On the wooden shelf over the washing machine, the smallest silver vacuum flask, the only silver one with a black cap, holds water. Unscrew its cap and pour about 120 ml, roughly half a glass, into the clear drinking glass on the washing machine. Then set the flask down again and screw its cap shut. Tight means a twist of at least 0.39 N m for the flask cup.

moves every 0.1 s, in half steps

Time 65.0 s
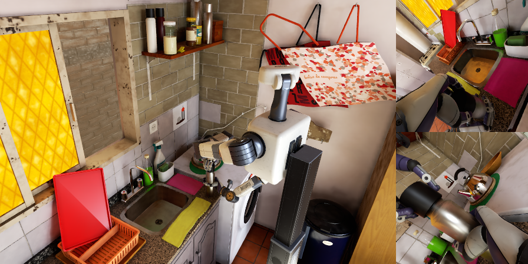C527 R515781616402496518518500598014t515523621i520557623m507547623r488553620l473573609e616731582 L523752614499600501584501555046t515485624i520425625m504424625r488432622l472417610e508684557

L502510499
L502510499
R500498500 L500500500t503460488i499523494m501515496r500503499
L500498500t504458487i499524494
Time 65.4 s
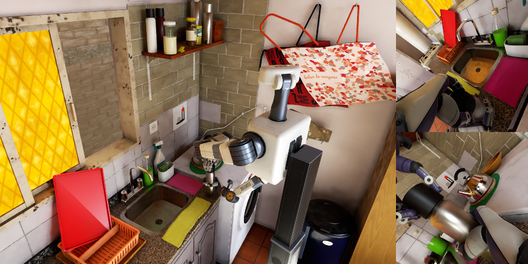C527 R515781616402496518518500598014t515523621i520556623m507547623r488553620l473573609e615731582 L523752614498600500584501555046t515485624i520425625m504424625r488432622l472417610e509684557

hold
Lt503458487r501503499
hold
hold
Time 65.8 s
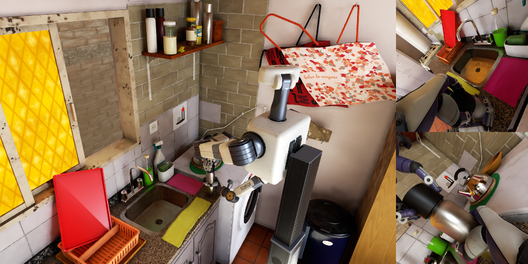C527 R515781616402496518518500598014t515523621i520556623m507547623r488553620l473573609e616731582 L523752614498600500584501555045t515485624i520425625m504424625r488433621l472417610e509684557

L502502499500524500500
L502502499500550500500e476510479
L502502499499580498500t503456485i500525493m501516495r500504499e462530458
L504502499499602498500t503452482i500528492m501517495e447528444
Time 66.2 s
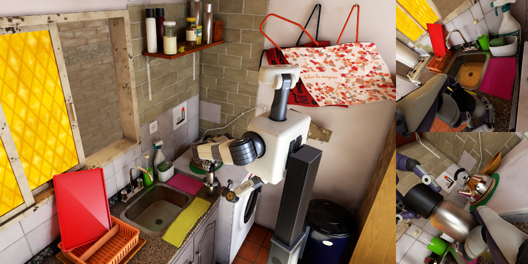C527 R515781616402496518518500598014t515522621i520556623m507547623r488553620l473573609e615730582 L523753614499600500597501525045t516485624i520425625m504424625r488433621l472417610e504686553

L504502499500614500500
L504502499501614502500e424480446
L504502499498614501500
L505502496498614501500e425452450
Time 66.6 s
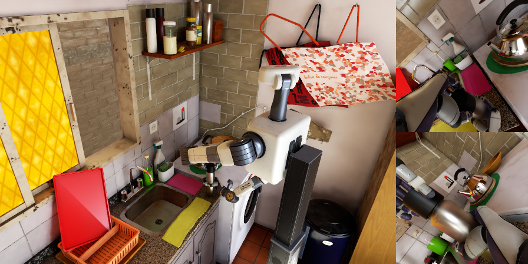C527 R515781616402496518518500598014t515523621i520556623m507547623r488553620l473573609e615731582 L524753614499600500583501445045t516485624i521425625m504424625r487433621l472417610e490684542

L503502497498614501500
L502502495498616501500e437434454
L502504493500616500500
L502504493499612498500e468412492
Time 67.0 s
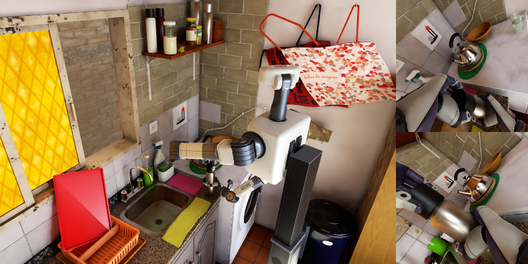C527 R515781616402496518518500598014t515522621i520556622m507547623r488553620l473573609e615731582 L525753614498600500515501401045t516485624i521425625m504424625r487433621l472417610e477671533

L500504494497596499500
L501504496498582501500
Re507498502 L503504497500572500500e552378583
L497502499500554500500
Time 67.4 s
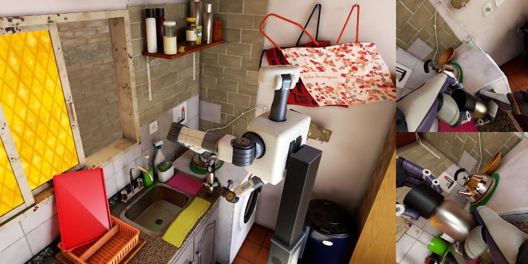C527 R515780615402496519519500598014t515522621i520556622m507547623r488553620l473573609e615731582 L525753613499600502454501411045t515485624i521425625m504424625r487433621l472417610e480649543

R498498501 L494502500498532501500
L496502501498520501500e532472531
L497500499500516500500e516490516
L497502497498516501500e503502503
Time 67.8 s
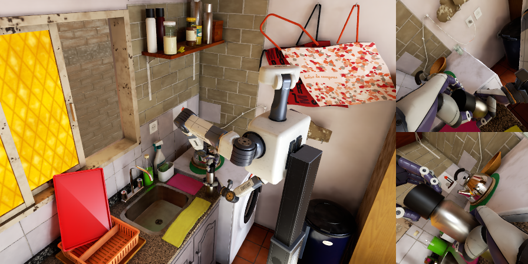C527 R515780616402496518518500598014t515522621i520556622m507547623r488553620l473573609e615731582 L525753613499600501439500421045t516485624i521425625m504424625r487433621l472417610e487640550

L499502496498516501500
L499502498498516501500
L499502498499516503500e504504505
L499502498499516503500
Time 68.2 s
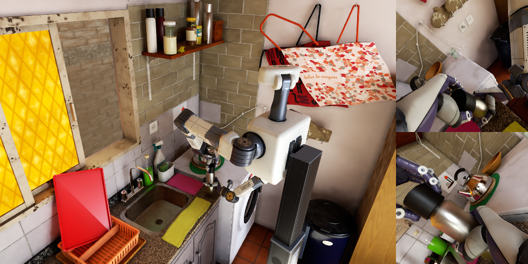C527 R515780616402496518518500598014t515522621i520556622m507547623r488553620l473573609e615731582 L525753613499600501429500430045t515485624i521425625m504424625r487433621l472417610e487641551

L497502499500516500500
L497502499500516500500
L499502498499516503500
L499502498499516503500e504506505
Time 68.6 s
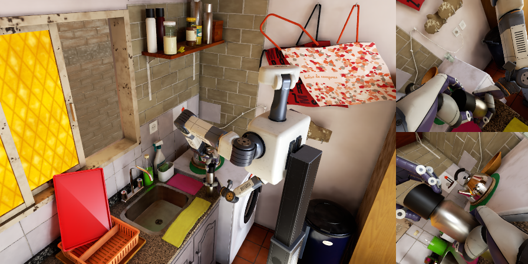C527 R514780615402496518518500598014t515522621i520556622m507547623r488553620l473573609e615731582 L525753612500600501422500437045t516485624i521425625m504424625r487433621l472417610e487641551

L500502500499516503500
L499502498501538502500e501522504
Re509502501 L499502498500576500500e504550505
L497502499499604503500e515576514
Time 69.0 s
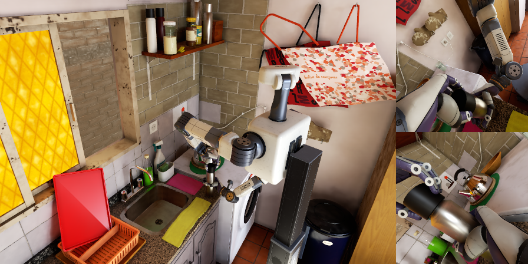C527 R515780616402495519519500598014t515522621i520556622m507547623r488553620l473573609e615731582 L525753612500600502406500465045t515485624i521425625m504424625r487433621l472417610e487647551

L496502499497614503500e533590522
L494504500497606503500e548586530
L494504500499592503500e552574528
L496502499499572503500t502453483r501503499e552552527
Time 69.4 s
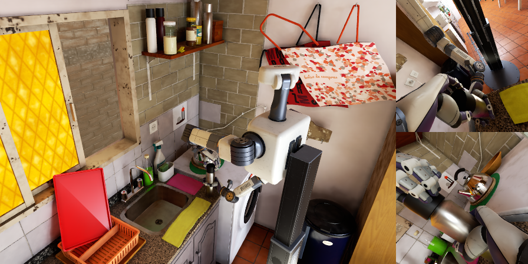C527 R514780616402496518518500598014t515522621i520556622m507547623r488553620l473573609e615731582 L524753612500600501408500540045t515485624i521425625m504424625r487433621l472417610e495664556

L497502499499552503500e543532521
R501498497499500496500 L498502501501542502500
L498502501501540504500e531520517
R500498500 L497502503501540504500
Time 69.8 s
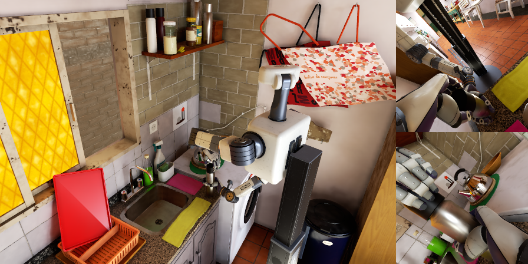C527 R514780615402496519519500598014t514522621i520556622m507547623r488553620l473573609e615731581 L523753612500600500427500568045t517485625i520425625m504424625r488433621l472417610e503669560

L499502503501540502500e534518513
L499502503501534502500t498453482
L498502501501524502500
Rt507542484l500497500 L498502501503518501500t495453482i500529491m502516495r500499500e510506503
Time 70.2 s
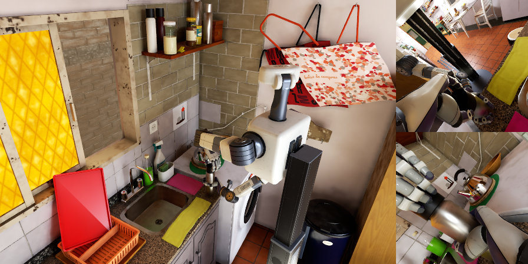C527 R515780616402496520520499598014t514522621i520556622m507547623r488553620l473573609e615731581 L523753612500600499443500582045t520485625i520424625m503425625r488435621l472417610e509672563

L498502501503516501500
L498502501503516501500
L498502501503516501500t494453482r501503499
L498502501501518502500e511506502
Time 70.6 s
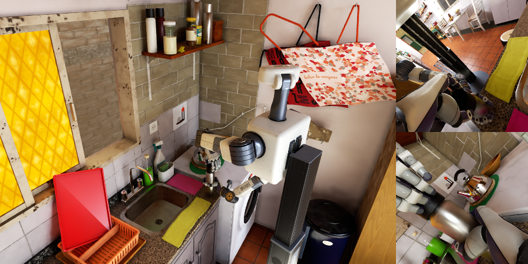C527 R514781616402497520520499598014t515522621i520556622m507547623r488553620l473572609e615730581 L523753612500600500451500587045t520485625i519424625m503425625r488434621l472417610e511673563

L498502501501518502500t492453482
R502498499499500498500 L502500499502496499500
hold
L497500499
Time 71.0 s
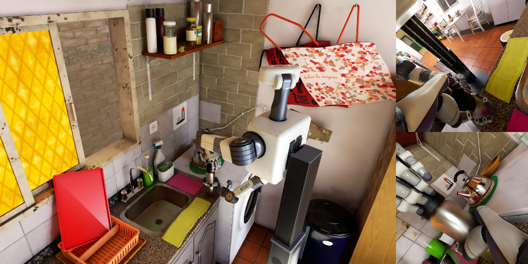C527 R515780616402497522522499598014t515522621i520556622m507547623r488553620l473572609e614731580 L523753612500600499450501587045t517485625i519425625m503425625r488433621l472417610e510674563

hold
R500498500
R500500500498496501500t503531491i500486495m498493496 L503500501501504502500t494465490i501520495m501512497r500502500
Rt501509499i500496499m499498499r500499500l500499500 Lt497490498i500506499m501504499r500501500
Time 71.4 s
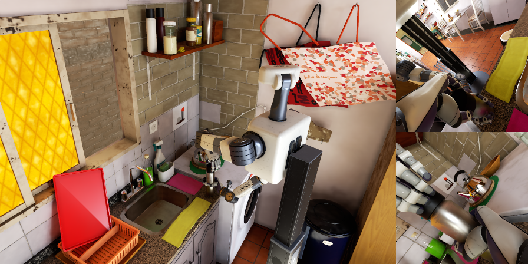C527 R515780616402497522522499598014t515522621i520556623m506547623r488553620l473572609e614731581 L523753612500600500450500587045t517485625i519425625m503425625r488433621l472417610e510673563

Rt500499500i500501500m501501500r500501500l500501500 Lt500501500i500499500m500499500r500499500l500499500
Rt501498500i500503500m503503501r500504500l500504500 Lt500503500i499497500m500497500r500496500l500497500
R501500497499498498500t501498500i500506501m502506501r500505500l500506500 Lt499505500i500495500m500495500r500493500
R502500499t501484502i500523502m503527502r499525501l499518499 Lt497516499i500482500m501482500r500482501l500488497
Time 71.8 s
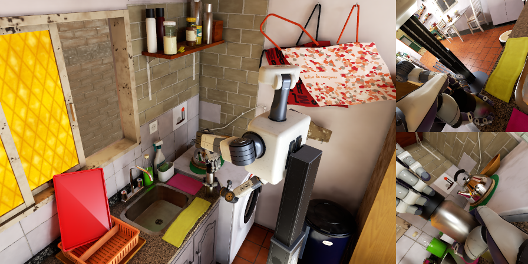C527 R514780616402496521521499598023t515517622i521561623m507550624r488556620l472576609e614730581 L523753612499600500451500587053t518489625i519421625m503421625r488429621l472414610e511673563

Rt500469501i499538501m503538502r500540501l500528494 L500500500t497516499i501481500m501481500r500476500l500486495
Rt500476501i500529500m499535501r500533501l500518495 Lt498510500i501489500m501488500r500482500
Rt500494500i499512500l501504498 Lt499502500m500497500r500490500l500497499
Rt500506500m497511499 Li501501500l500501500
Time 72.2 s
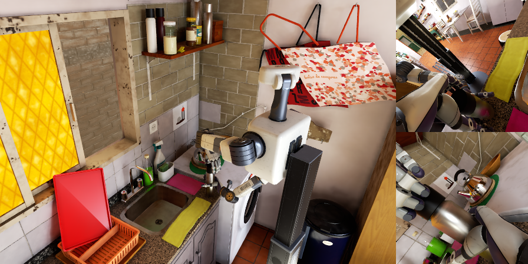C527 R514780616402497520520499598088t515490624i521596625m507590626r487595622l473597606e615731581 L523753612499600500452500588085t515504624i520404626m504404625r488406622l472402606e511673563

R506500500t500508501i500499501m497505500 L500496500t500498500
R525498493t500505502i500496501m498501500l499502499 L502482499
R548498485t500502500i500499500m499501500 L502466499l500501501
R563496480 L500448500e471486489
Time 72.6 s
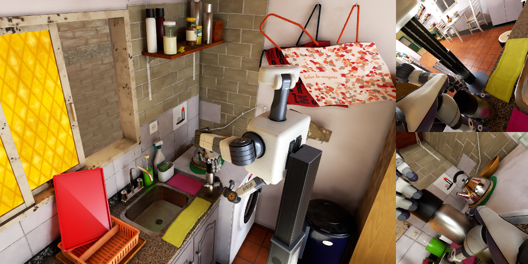C527 R520780614402497520520499598081t515498626i521593626m504594625r487596622l473593608e621731581 L523750612499600500452500588082t515502624i521405626m504404626r488404622l472404606e508671563

R569494478 L500436500l500500501e469492485
R572490475i500501500 L500430500l500499500e470486487
R571482467 L500428500
R568468453 L500430500
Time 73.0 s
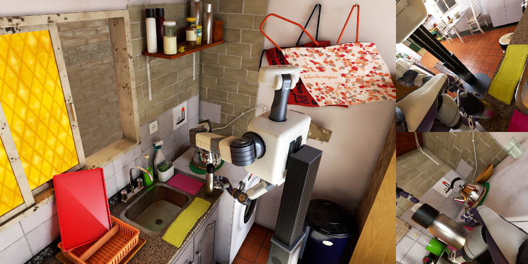C527 R534778609402497520520499598081t515499624i521595626m504595625r487596622l473593608e637731579 L523735612499600500452499588082t515502624i521405626m504404626r488404622l472404607e502667560

R565458443 L500434500
R554458447e565484486 L502448499
R539468459 L501462497
R520484478 L500480500
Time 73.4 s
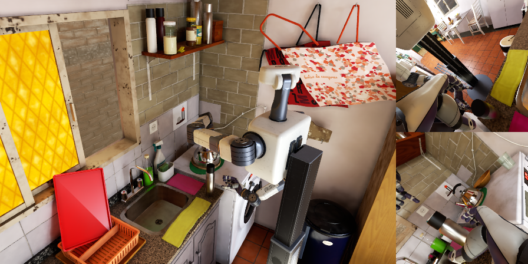C527 R546770598402497520520499598082t515499624i521595626m504595625r487596622l473593608e652728575 L524724612499600500452500588082t515502624i521405626m504404626r488404622l472403606e499662559

hold
hold
hold
R500498500
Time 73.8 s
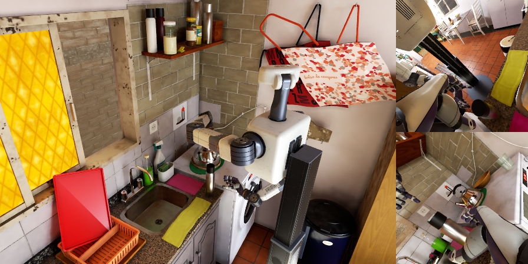C527 R547769597402497520520499598082t515499624i521595626m504595625r487596622l473593608e653728575 L523723612499600500452500588082t515502624i521405626m504404626r488404622l472403606e498661559

hold
hold
L500502500
hold
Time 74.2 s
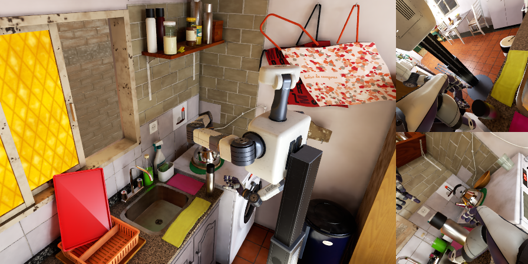C527 R547769597402497520520499598082t515499624i521595626m504595625r487596622l473593608e653728575 L523723612499600500452500588082t515502624i521405626m504404626r488404622l472403606e499661559

hold
hold
hold
hold
